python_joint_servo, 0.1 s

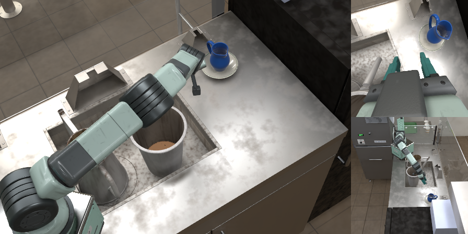R joints 48 65 39 76 -24 25 -53, 639 -264 154, 51 15 -85, 55 -82 19, 55. Camera -336 -557 1385, 52 20 -83, 25 -97 -8
arm.servo_j([0.841, 1.132, 0.676, 1.322, -0.414, 0.439, -0.926])
arm.gripper.move(0.055)

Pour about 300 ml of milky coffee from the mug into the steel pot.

arm.servo_j([0.835, 1.123, 0.702, 1.281, -0.439, 0.611, -1.018])
arm.gripper.move(0.052)
